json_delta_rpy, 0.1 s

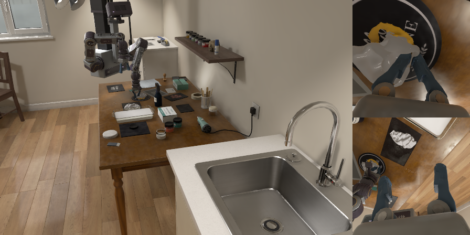R 365 -214 323, 0 0 -100, 0 -100 0, 72. L 255 33 19, 0 0 -100, -71 -71 0, 2. Base. Camera 1780 -1808 898, -48 77 -42, 86 52 -2

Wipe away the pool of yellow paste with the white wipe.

{"left": {"position": {"x": 1.4, "y": 3.3, "z": 0.0}, "grip": 0.00}}
